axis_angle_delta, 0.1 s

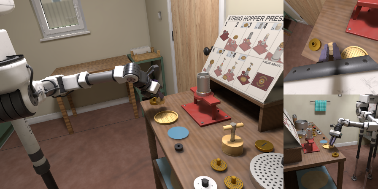R 664 369 78, 49 44 -75, 66 -75 -1, 14. Base. Camera 593 -474 467, -2 92 -40, 99 -5 -15

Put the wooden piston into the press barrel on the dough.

position: 3.3 -2.5 4.4; rotation: 0.00 0.00 -1.00 4.0; gripper: 0.0
